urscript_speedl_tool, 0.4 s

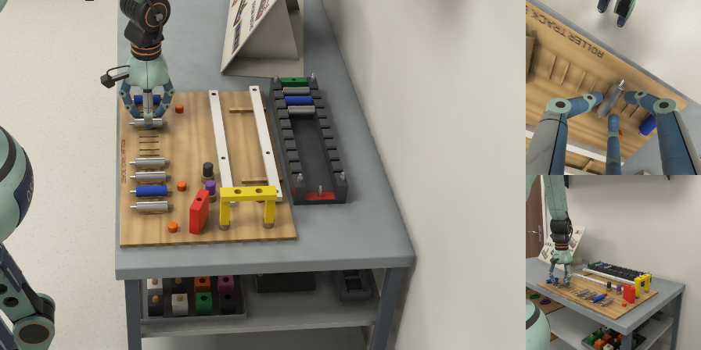R -176 1054 1481, 0 100 0, -13 0 99, 36, tips 0 -26 147, 22 13 147, -23 13 146. Base. Camera 1951, 4 63 78, 100 -6 0

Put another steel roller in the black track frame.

speedl(in_tool([0.000, 0.000, 0.024, 0.00, 0.00, 0.00]), a=5)
rq_move(189)
set_thumb([0.000, 0.000, 0.000])
set_index([0.000, 0.000, 0.000])
set_middle([0.000, 0.000, 0.000])
set_base([0.000, 0.000, 0.000])
